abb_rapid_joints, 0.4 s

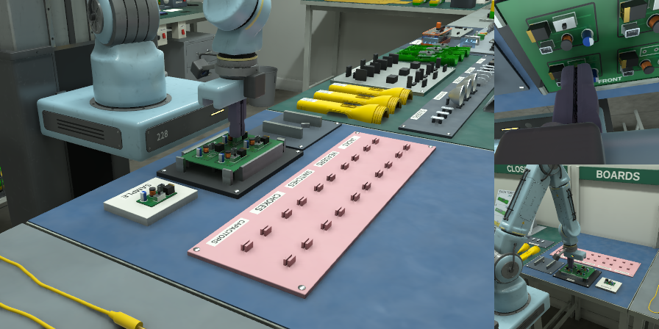R joints 19 27 4 138 -12 17 -12, 386 -89 46, 0 0 -100, 0 -100 0, 1. Torso joints 491. Base. Camera 840 -764 319, -50 78 -38, 84 54 0
MoveAbsJ [18.7,26.9,4.2,138.3,-11.9,17.3,-12.0], vmax, fine, tool0;
g_MoveTo 1.3;
Set_torso [490.9];
Set_base [0.0,0.0,0.0];

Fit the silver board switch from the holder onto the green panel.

MoveAbsJ [18.5,27.2,4.0,138.4,-11.7,16.8,-11.6], vmax, fine, tool0;
g_MoveTo 0.0;
